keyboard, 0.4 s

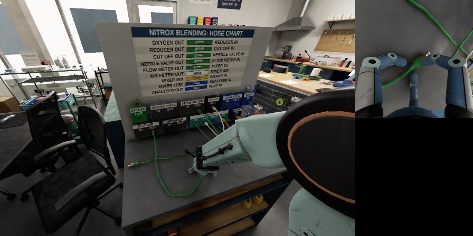R 125 553 429, 10 84 53, 92 -28 27, 35, tips 0 -25 132, 22 13 133, -23 13 132. Base. Head -17 32. Camera 562, 0 52 85, 100 0 0

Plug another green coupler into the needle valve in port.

> f1 s1 x1 thumb 0 3 1 index -2 -1 0 middle 2 -1 1
